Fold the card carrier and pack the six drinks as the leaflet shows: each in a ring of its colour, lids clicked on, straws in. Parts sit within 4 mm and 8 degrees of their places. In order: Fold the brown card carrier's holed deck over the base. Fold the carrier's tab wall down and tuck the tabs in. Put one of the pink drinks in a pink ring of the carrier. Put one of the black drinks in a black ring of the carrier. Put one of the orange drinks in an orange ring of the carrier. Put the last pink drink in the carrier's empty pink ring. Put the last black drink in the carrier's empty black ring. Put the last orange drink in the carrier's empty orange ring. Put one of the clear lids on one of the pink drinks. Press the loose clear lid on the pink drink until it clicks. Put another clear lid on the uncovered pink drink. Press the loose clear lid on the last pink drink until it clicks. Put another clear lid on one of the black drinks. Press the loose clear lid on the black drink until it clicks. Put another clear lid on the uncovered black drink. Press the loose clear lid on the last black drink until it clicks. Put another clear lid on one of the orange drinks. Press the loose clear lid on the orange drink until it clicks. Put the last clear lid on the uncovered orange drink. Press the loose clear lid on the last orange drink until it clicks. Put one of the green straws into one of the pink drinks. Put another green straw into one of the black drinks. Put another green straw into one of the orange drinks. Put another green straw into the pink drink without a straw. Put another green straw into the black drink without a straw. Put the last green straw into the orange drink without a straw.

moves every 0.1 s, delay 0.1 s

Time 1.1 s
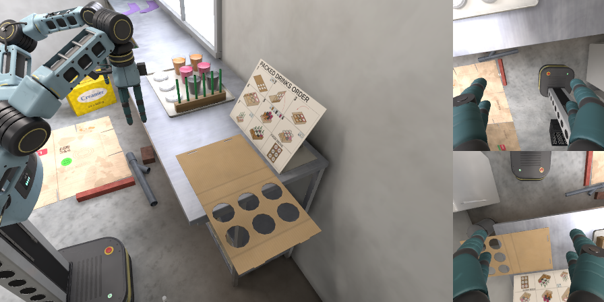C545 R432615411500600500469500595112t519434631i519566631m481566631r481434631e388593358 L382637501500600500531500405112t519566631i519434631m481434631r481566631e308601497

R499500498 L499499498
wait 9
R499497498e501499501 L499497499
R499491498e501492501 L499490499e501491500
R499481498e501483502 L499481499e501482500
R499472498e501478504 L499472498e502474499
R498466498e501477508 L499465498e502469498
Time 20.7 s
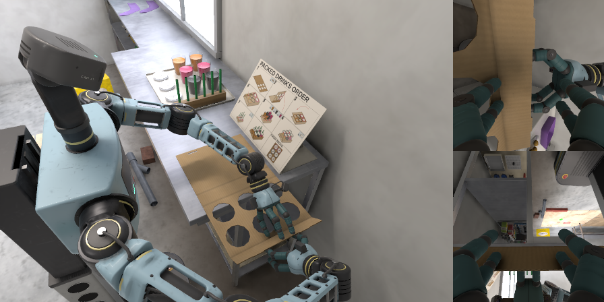C545 R542697345466566567411500455083t519450631i519550631m481550631r481450631e502626273 L538687353537558428526419448081t519550631i519454631m481454631r481550631e458649440

R492489514 Li500491499m500491499
R492491515 Li500491499m500491499
R492494514500500500500 Li500492499m500492499
R492496513
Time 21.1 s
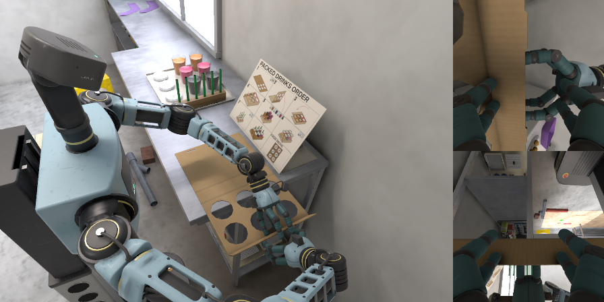C545 R540695348467567566411500455083t519450631i519550631m481550631r481450631e502624273 L538688353537559428527419448088t519550631i519446630m481446630r481550631e458649440

R493497510 Li500498500m500498500
R496498506 L499500498i500500501m500500501
R499499501m500500501r500500501 L499496498i500503501m500503501
R500500497r500501501 L498493499i500504501m500504501
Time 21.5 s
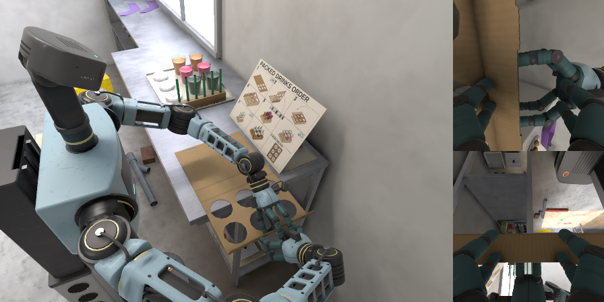C545 R540694350466567566411500455083t519450631i519550631m481551630r481449630e502624273 L538688353537559428527419448092t519550631i519443630m481443630r481550631e458648440

R501501494 L498490499i500506501m500506501
R502501493 L498488500i500508502m500508502
R502501494 L498486501i500509502m500509502
R501501495m500498500 L495483506i500509502m500509502
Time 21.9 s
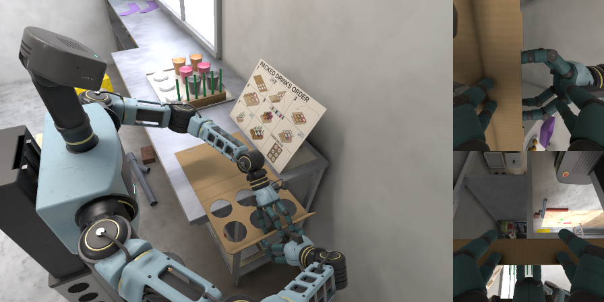C545 R541694348466567566411500455083t519450631i519550631m481551631r481450631e502624272 L538685353537558428527419448088t519550631i519446631m481446631r481550631e458647441

L490479515i500508501m500508501
L486477524
L483478530i500500499m500500499
L485482527i500497499m500497499
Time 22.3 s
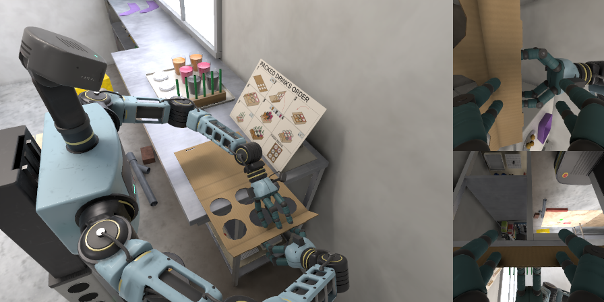C545 R541695347466567566411500455083t519450631i519550631m481550631r481450631e502624272 L535678359538558427526418449081t519550631i519453632m481453632r481550631e456645449

hold
L494494508
hold
hold
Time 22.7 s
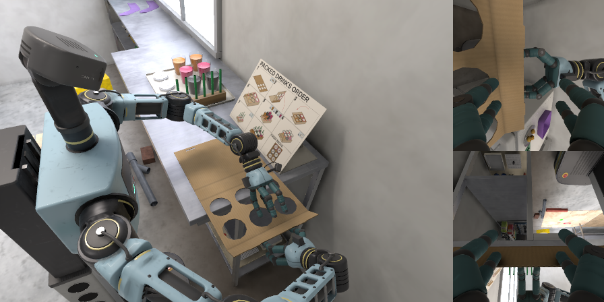C545 R541695347466567566411500455083t519450631i519550631m481550631r481450631e502624272 L533676363537557427526418449084t519550631i519450631m481450631r481550631e454644453

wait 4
R498499501
hold
hold
hold
L492502514t500489500i500512500m500512500r500488500
L485505528
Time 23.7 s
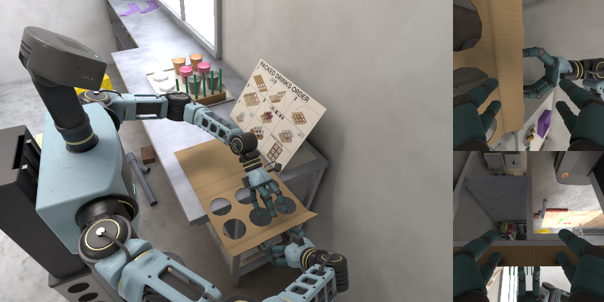C545 R541695347466567566411500455083t519450631i519550631m481550631r481450631e501624272 L533676363537557427526418449084t519550631i519451631m481450631r481550631e453644453

L476508545t500489500i500512500m500512500r500488500
L469511556t500489500i500512500m500512500r500488500
L466513563t500488500i500512500m500512500r500488500
L464514565t500488500i500512500m500512500r500488500
